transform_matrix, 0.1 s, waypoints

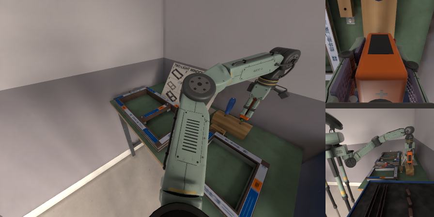R 784 -236 163, 0 0 -100, 87 -50 0, 42. Base. Camera 238 29 505, 75 27 -61, 33 -94 0
matrix: 0.501 0.865 0.004 0.784 0.865 -0.501 0.000 -0.236 0.002 0.003 -1.000 0.163; gripper: 0.042
base: 0.000 0.000 0.000

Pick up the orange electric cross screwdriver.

matrix: 0.495 0.869 0.007 0.783 0.869 -0.495 -0.002 -0.228 0.002 0.007 -1.000 0.244; gripper: 0.032
